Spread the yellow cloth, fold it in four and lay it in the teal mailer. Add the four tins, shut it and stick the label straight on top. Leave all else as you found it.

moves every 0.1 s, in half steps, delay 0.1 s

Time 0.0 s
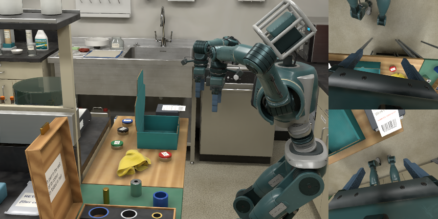C519 R540646729500600500524500597110e580599792 L551636658500600501477501403110e576572587

hold
R500496500 L500496500
R500486500e500486500 L500486500e500486500
R500472500e500470500 L500472500e500470500
R500460500e500460500 L500460500e500460500
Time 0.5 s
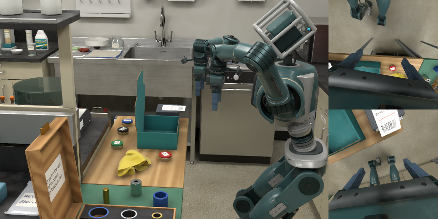C519 R540643729501600500524500597110e580598792 L551634658500600501477501403110e576570587

R500450500e499456498 L500452500e502458499
R500450500e499456498 L500452500e502458499
R500456500e500458500 L500454500e502458499
R500460500e500460500 L500458500e500458500
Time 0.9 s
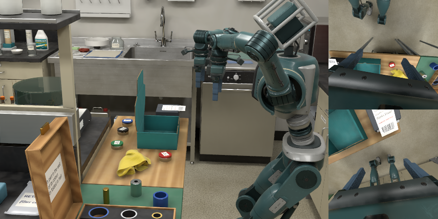C519 R540632729500600500524500597110e580589792 L551623658500600501477501403110e576561587

R500462500e500460500 L500462500e500458500
R500460500e500458500 L500460500e500460500
R500460500e500460500 L500460500e500460500
R500460500e500460500 L500460500e500460500
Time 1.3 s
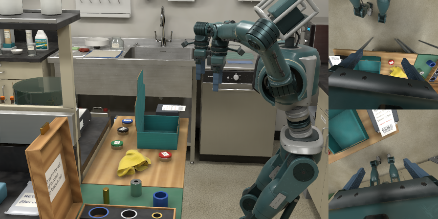C519 R540623729500600500524500597110e580579792 L551614658500600501477501403110e576552587

R500460500e500460500 L500460500e500460500
R500462500e500460500 L500462500e500460500
R500466500e500462500 L500466500e498460501
R500474500e499466503 L500476500e496464499
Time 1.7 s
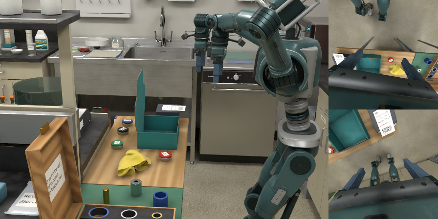C519 R540615729500600500524500597110e580570792 L551605658500600501477501403110e576543587

L500488500e496480499
R500498500
hold
hold
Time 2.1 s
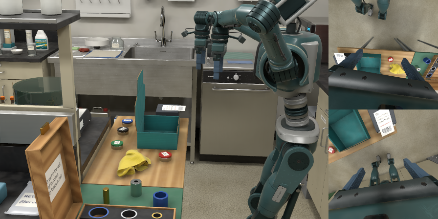C519 R540613729501600500524500597110e580566792 L551603658500600501477500403110e576538587

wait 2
B500501500
B500504501
B500508502
B500512503
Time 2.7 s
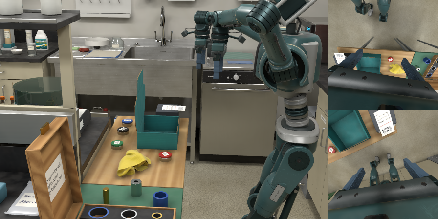C519 R540612728500600500524500597110e579566792 L551603657500600501477500403110e576538586

B501515504
B501518504
B500521505
B500523506
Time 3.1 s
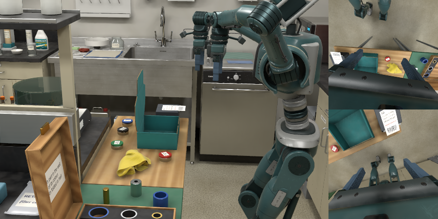C519 R537612721500600500522500597110e576566785 L549603650500600501478500402110e575538580

B501526507
B501529507
B500531507
B500533508
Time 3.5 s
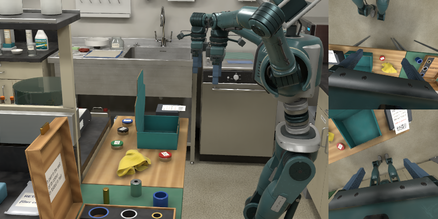C519 R534612708500600500520500598110e572566773 L547603637500600501480500402110e574538567

B501535509
B501536509
B501536509
B501537509
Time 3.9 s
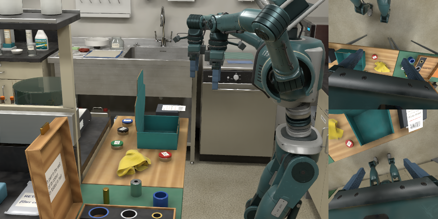C519 R529612690500600500518500598110e566566756 L545603620500600501483501402110e574538551

B500538509
B500538509
B501538509
B501537509
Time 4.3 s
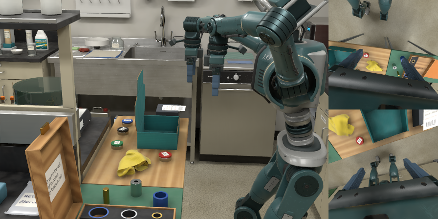C519 R525612671500600500515500599110e560566738 L543603601500600501486501401110e574538533

B501536509
B501535509
B500533508
B500531507
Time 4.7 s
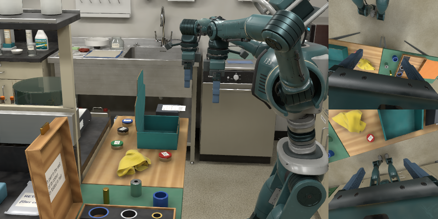C519 R522612652500600500512500599110e554566720 L541603583500600501488501401110e574538515

B501530507
B501528507
B500524506
B500521505
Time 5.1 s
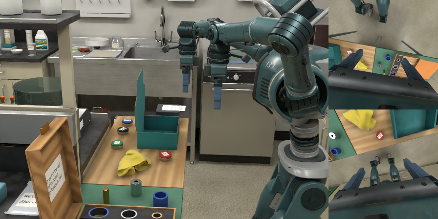C519 R519612637500600500510500599110e550566705 L540603568500600501490501400110e574538501

B500519505
B501516504
B501512503
B500509502
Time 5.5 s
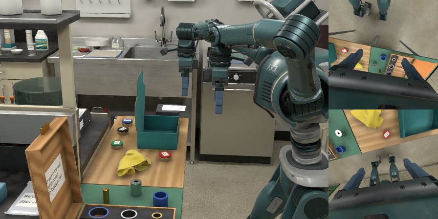C519 R518612626500600500509500600110e548566695 L540603558499600501492501400110e575538492

B500506501
hold
hold
hold
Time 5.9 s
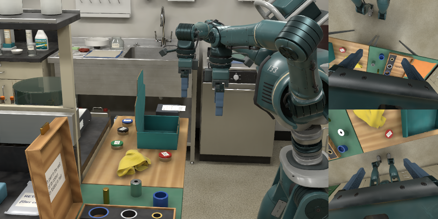C519 R517612623500600500508500600110e547566692 L540603555499600501492501400110e575538489

hold
hold
hold
hold
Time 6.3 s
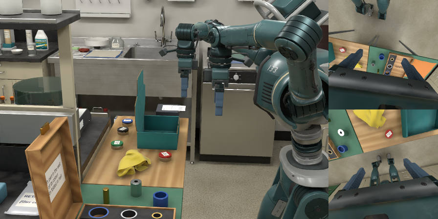C519 R517612624500600500508500600110e547566693 L539603555500600501492501400110e575538489

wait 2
L501500502504496499500
L499498504508488500500
L499498509514480498500
L500496513522472497500e517510482
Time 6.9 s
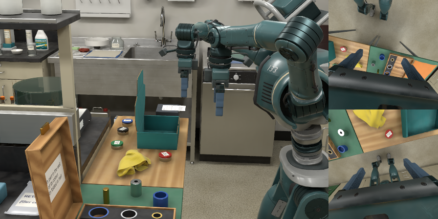C519 R517612624500600500508500600110e547566693 L539603556500600504497504400110e575539488

L497492518528464495500e524512478
L494488521533456492500e525518473
L491482524541450489500e528526468
L486474528548444485500e531532465
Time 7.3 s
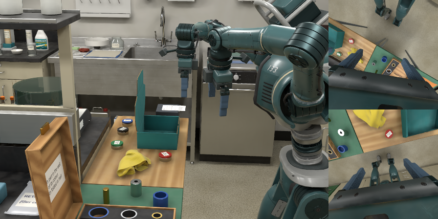C519 R517612624500600500508500600110e547566693 L539601559500597524524523406110e580542484

L482466529554438479500e532538463
L474456529561432473500e532546463
L467446527565430467500e530554461
L460434521573430458500e528560462
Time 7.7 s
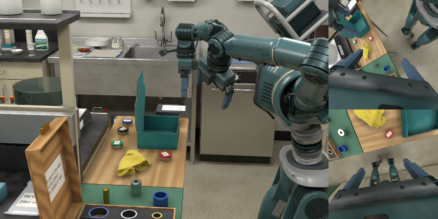C519 R517612624500600500508500600110e547566693 L534593565494580560567548444110e587550476

L453426510579432450500e524566463
L445422498585434442500e520576464
L438420484592438432500e512582471
L432424471598446423500
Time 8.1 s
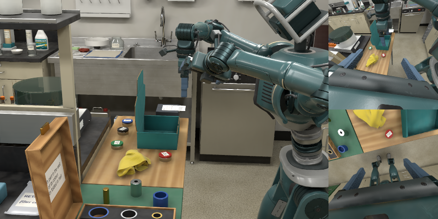C519 R517612624500600500508500600110e547566693 L524577567475538589595528514110e592565468

L427436460600454418500
L423454455604464411500
L419476456605472407500
L419500462604480403500
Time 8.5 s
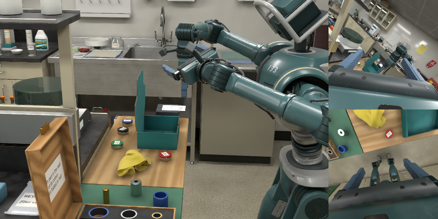C519 R517612624500600500508500600110e547566693 L508563559451490587576446536110e591584464

L421526474603490401500
L425546494601496399500e441582520
L425568509594496397500e436562528
L431582520585494396500e437544528
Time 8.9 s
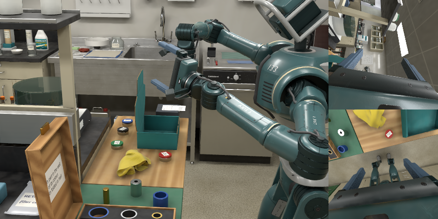C519 R517612624500600500508500600110e547566693 L491569553428476565510404475110e581602466

L441598533573492398500e433526533
L458608547561490401500e432516536
L479612559552488404500e432506538
L497614564540484408500e433498540
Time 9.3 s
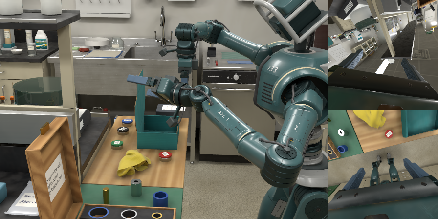C519 R517612624500600500508500600110e547566692 L478589561415504553452452427110e566610473

L515610560528480414500e433484542
L529604554517478421500e439478540
L538596542507476429500e444474541
L545586530499474437500e449468539
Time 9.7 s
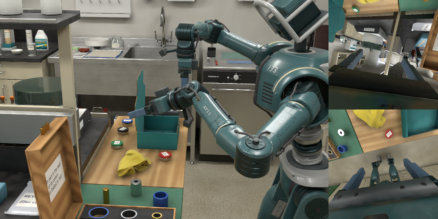C519 R517612624500600500508500600110e547566692 L480614575424545547450506414110e552608482

L547574517493470445500e455468537
L545564503488470454500e460468540
L542552493484472461500e466464534
L539540486482472470500e471466534
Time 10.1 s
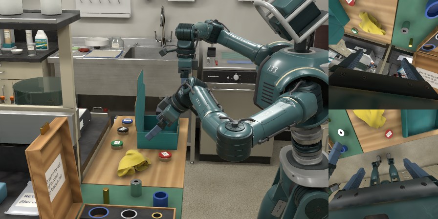C519 R517612624500600500508500600110e547566692 L490631579442576530476519405110e542601491

L534530481480474477500e475468529
L527522479482478483500e482472522
L521514479484480488500e486478517
L517510482487484492500e490482514
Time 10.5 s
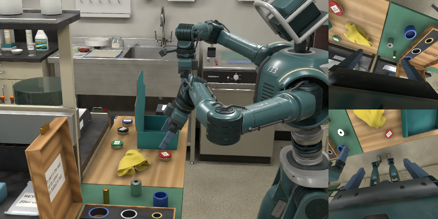C519 R517612624501600500508500600110e547566692 L498638575454588508499508400110e536594497

L513508488490488495500e491486511
L506504492493494498500
L501500496497498499500
hold
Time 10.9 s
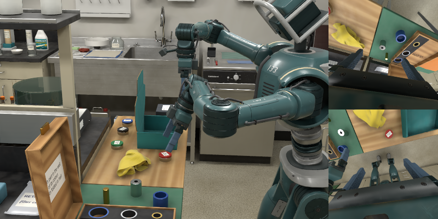C519 R517612624500600500508500600110e547566692 L500640572457590497508500400110e534591500

hold
L516510516500502513460
L531522532500504527460
L543534545497506539460
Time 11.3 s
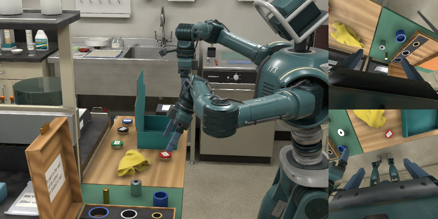C519 R517612624500600500508500600110e547566693 L502641573454589496508500400103e534591500

L553540555497508545460
L560540557499508542460
L558536553501506535468e474546598
L549528543501506529500
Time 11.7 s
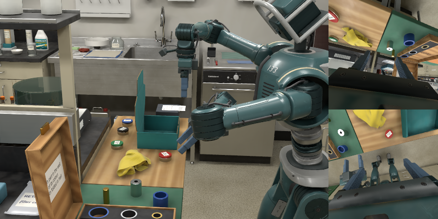C519 R517612624500600500508500600110e547566692 L513649584429571498503500400067e528600515

L537518532500504521500
L520510517499502511500
hold
L500500500500500500500
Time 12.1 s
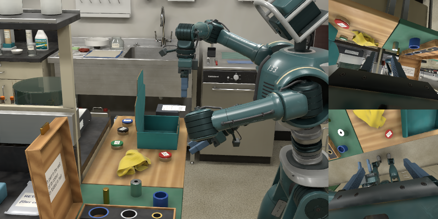C519 R517612624500600500508500600110e547566693 L521654592418558500500500400044e525607530

hold
hold
R501500497497502499500
R503502491495504497500
R509504481490506495500
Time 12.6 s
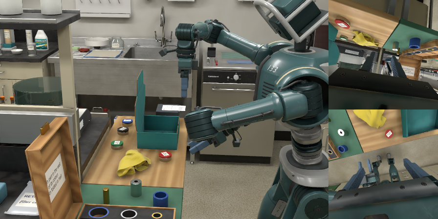C519 R518612623501600500509500600110e547566693 L521654592418558500500500400044e525607530

R513506469482510491500
R517504459477516486500
R521502452472522484500e499514504
R526498442466526479500e500514506
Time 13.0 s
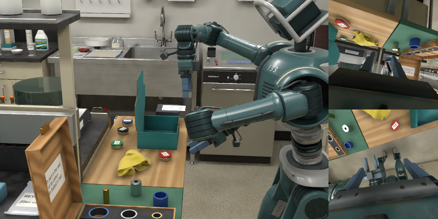C519 R520613617507599487517511598110e546569693 L521654592418558500500500400044e525607530

R529490432462530472500e498520507
R529480426460536464500
R527470425457540457500
R522454424455544449500
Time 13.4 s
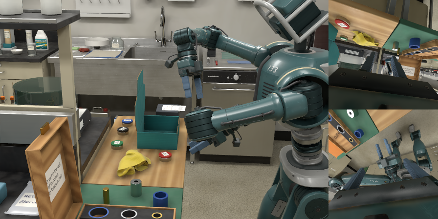C519 R527611602521588458544530584110e545573694 L521654592418558500500500400044e525607530

R517442426454548441500e499534509
R506428431455552430500e502534512
R492416440454554420500e501540510
R472410452454552412500e500548508
